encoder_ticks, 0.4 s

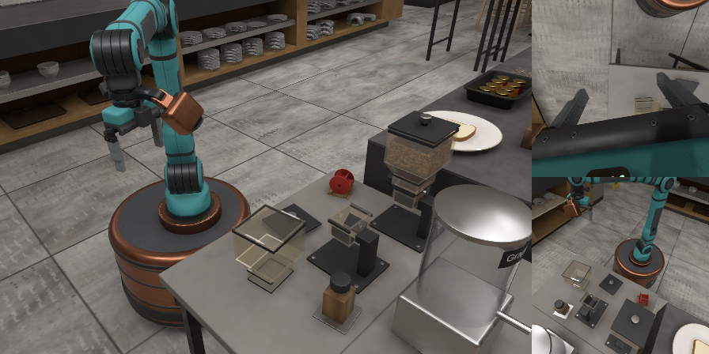R joints 56 -2 91 0 91 -56, 387 -475 303, 0 0 -100, 0 100 0, 110. Camera 1035 -1035 752, -42 72 -54, 87 49 -3
2680,2027,3084,2048,3080,1416,110

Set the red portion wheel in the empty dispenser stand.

2662,2017,3100,2048,3068,1434,72
